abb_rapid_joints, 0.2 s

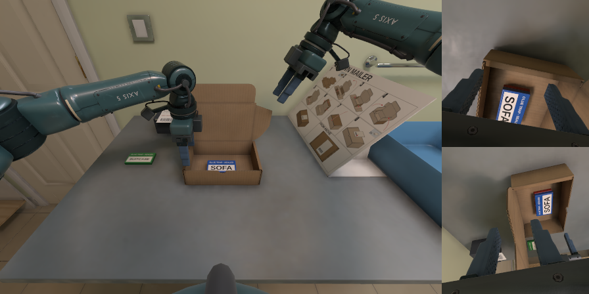R joints 113 28 -103 51 -51 89 -66, 597 -170 234, 3 42 -91, -100 -1 -4, 40. L joints 95 25 -87 84 -87 96 -31, 507 95 98, 1 1 -100, 100 -1 1, 80. Torso joints 296. Base. Head 0 38. Camera 116 0 417, 79 0 -61, 0 -100 0
T_ROB_R: MoveAbsJ [113.1,27.5,-102.8,51.1,-50.8,89.3,-65.9], vmax, fine, tool0;
T_ROB_R: g_MoveTo 39.8;
T_ROB_L: MoveAbsJ [94.9,24.8,-87.1,84.2,-86.7,95.8,-30.7], vmax, fine, tool0;
T_ROB_L: g_MoveTo 79.7;
Set_torso [295.6];
Set_base [0.0,0.0,0.0];
Set_head [0.0,37.7];

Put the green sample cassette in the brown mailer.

T_ROB_L: MoveAbsJ [94.4,30.8,-87.1,85.5,-87.0,96.1,-35.4], vmax, fine, tool0;
